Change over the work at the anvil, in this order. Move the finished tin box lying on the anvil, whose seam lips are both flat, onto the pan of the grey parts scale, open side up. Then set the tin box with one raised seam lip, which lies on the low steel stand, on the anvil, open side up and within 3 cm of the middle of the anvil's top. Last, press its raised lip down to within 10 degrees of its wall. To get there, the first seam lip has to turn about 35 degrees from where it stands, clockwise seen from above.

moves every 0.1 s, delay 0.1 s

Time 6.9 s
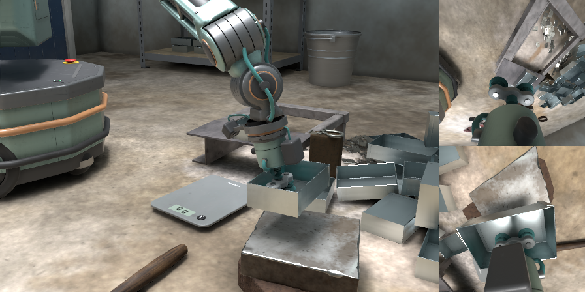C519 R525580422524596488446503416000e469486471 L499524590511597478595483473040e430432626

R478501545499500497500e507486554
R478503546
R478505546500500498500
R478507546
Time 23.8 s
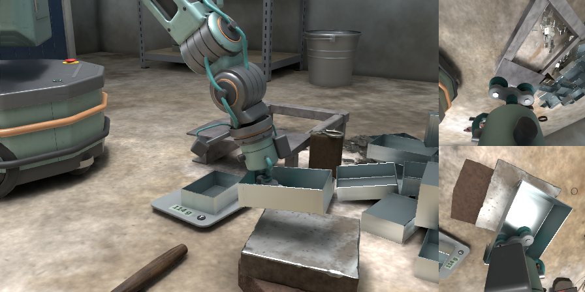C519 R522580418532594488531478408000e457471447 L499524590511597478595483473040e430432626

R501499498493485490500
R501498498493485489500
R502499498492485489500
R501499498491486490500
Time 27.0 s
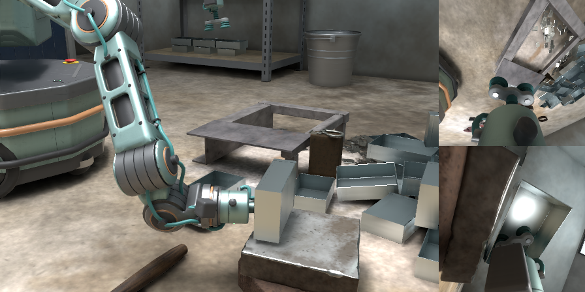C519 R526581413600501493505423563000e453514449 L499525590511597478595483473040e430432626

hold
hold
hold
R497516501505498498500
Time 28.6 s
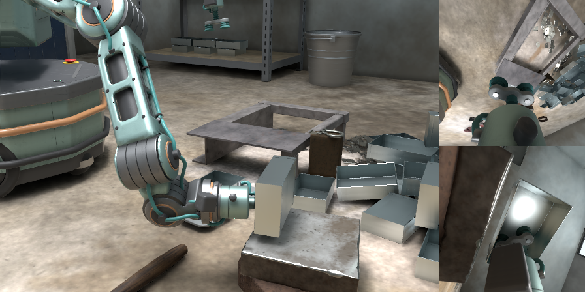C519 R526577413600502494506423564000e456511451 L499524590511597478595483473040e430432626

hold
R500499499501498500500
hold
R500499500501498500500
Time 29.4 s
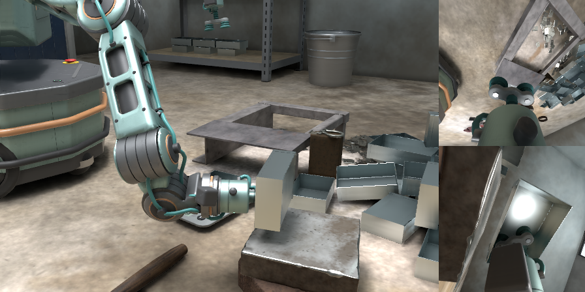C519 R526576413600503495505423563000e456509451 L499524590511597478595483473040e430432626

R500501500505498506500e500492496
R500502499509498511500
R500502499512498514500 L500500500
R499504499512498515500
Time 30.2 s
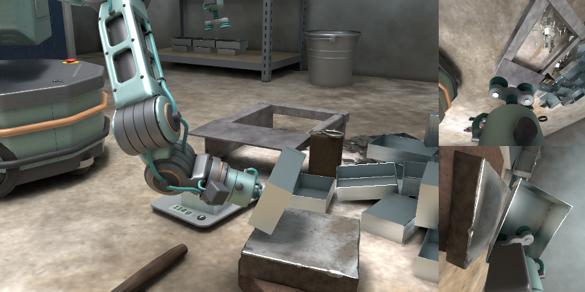C519 R526579412593537500533416542000e458498449 L499524590511597478595483473040e430431626

R500502499511501515500
R500502499511502515500
R500502500511503515500
R500503500511503515500e499491498
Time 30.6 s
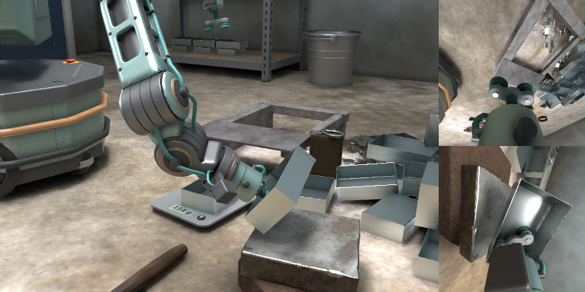C519 R526580412582557503554420527000e459491449 L499524590511597478595483473040e430431626

R499504499510503515500
R499504498510503515500
R499504499510504515500
R499505500509505515500
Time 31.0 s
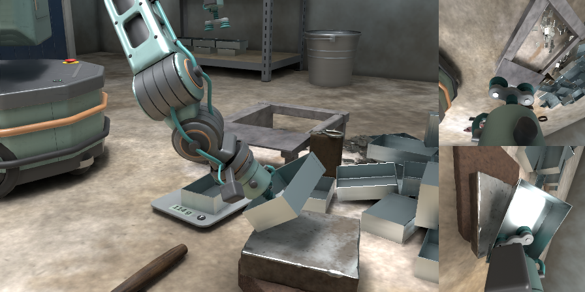C519 R525581411567573508572432513000e459488448 L499524590511597478595483473040e430431626

R500506500509505515500
R500506499509506515500
R499506499508506515500
R499506500508506515500
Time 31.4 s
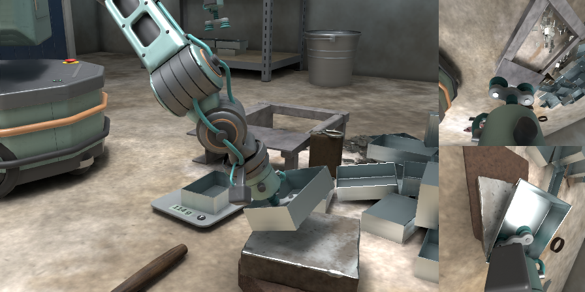C519 R525584411549586512587450499000e457492446 L499524590511597478595483473040e430431626

R500507500508506514500e483530485
R499507499507507513500e481535488
R500508497505506512500e486536496
R499511496503506510500e491532505
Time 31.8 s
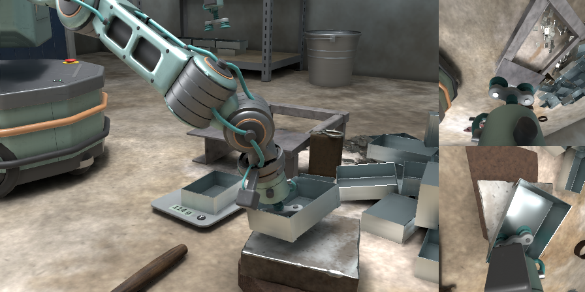C519 R525587411531594516595471487000e451504441 L499524590511597478595483473040e430432626

R499515499503504506500
R500514501
R500510502
R500505501501500499500
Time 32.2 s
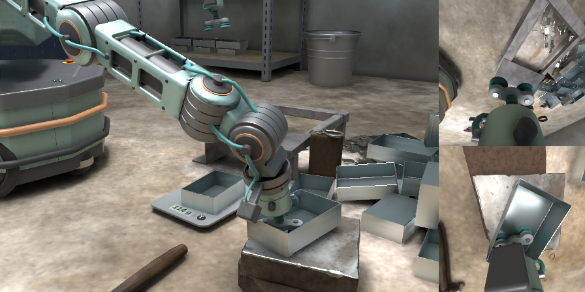C519 R525592410523596518596480482000e449515444 L499524590511597478595483473040e430431626

hold
hold
R502504502500500499530
hold
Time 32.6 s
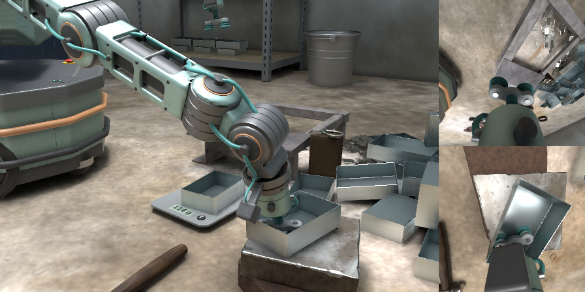C519 R524592410522596518596481482000e450516445 L499524590511597478595483473040e430431626

hold
hold
R501502501
hold
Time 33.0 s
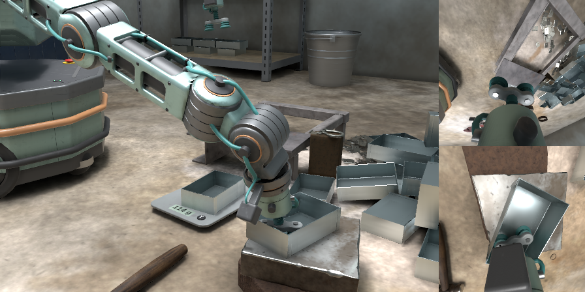C519 R525592410523596518596481481040e450516446 L499524590511597478595483473040e430432626

hold
R500501501
R501499501e501491497
R502492502
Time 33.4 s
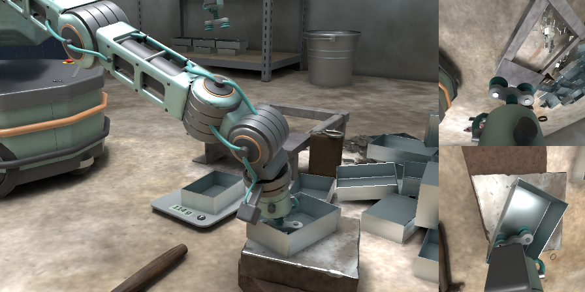C519 R525592410523596518596480481040e450516445 L499524590511597478595483473040e430431626

R502484502
R501474501
R502467503
R500464503496500499500
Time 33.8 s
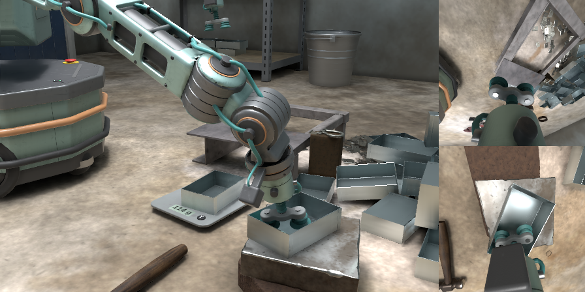C519 R525585411523596518596480481040e452502442 L499525590511597478595483473040e430432626

R496465503490501498500
R492467502486502497500
R490471502484502497500
R489474502484502498500e503449522
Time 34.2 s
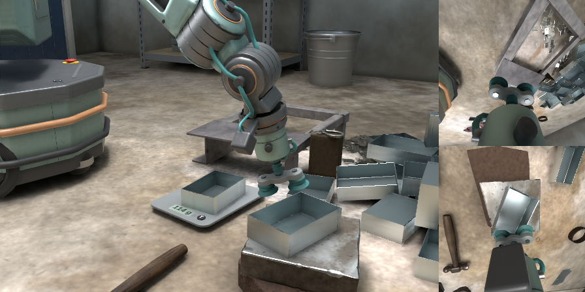C519 R523570412527596503595474483040e455475444 L499524590511597478595483473040e430432626

R490474503484502498500e502457522
R493482502489502498500
R497493501495501499500
hold
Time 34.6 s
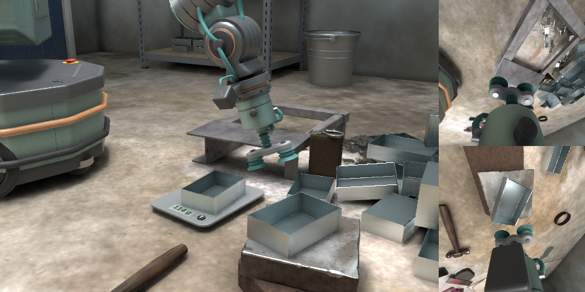C519 R520561413531594484593467486040e456457451 L499524590511597478595483473040e430432626

hold
hold
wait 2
R501500501
hold
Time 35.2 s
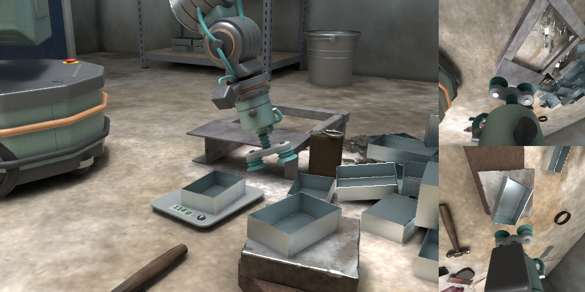C519 R520562413530594484593467486040e456457452 L499524590511597478595483473040e430431626

hold
hold
hold
hold
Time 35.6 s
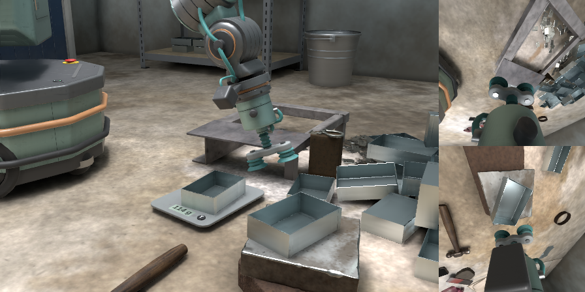C519 R520562413530594484594467486040e456457452 L499524590511597478595483473040e430432626

hold
hold
hold
hold
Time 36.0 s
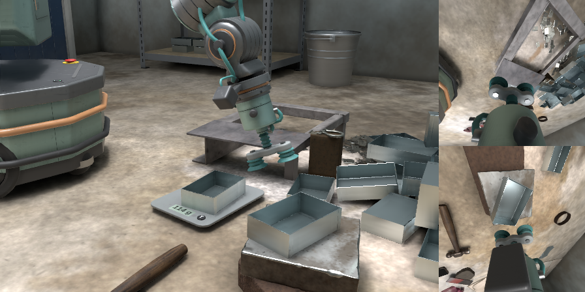C519 R520562413530594484594468486040e456457452 L499524590511597478595483473040e430432626

done
